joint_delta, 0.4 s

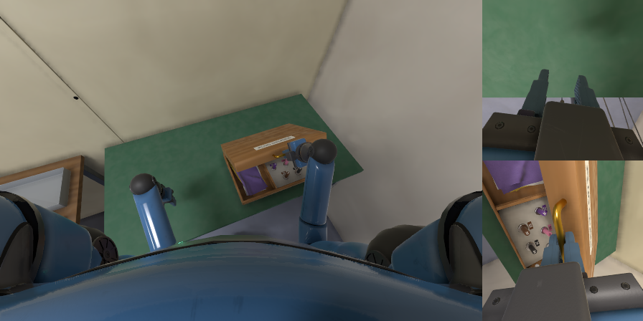R joints 4 -2 133 14 -101 -109, 479 -190 289, 50 20 -84, 79 31 54, 10. L joints 24 -15 124 0 -109 -14, 312 321 142, 1 0 -100, 18 -98 0, 40. Torso joints 844. Base. Head 0 60. Camera 94 1 903, 50 0 -87, 0 -100 0

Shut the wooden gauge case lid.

R514456478481513468497 L497501499499499503500 B500500500
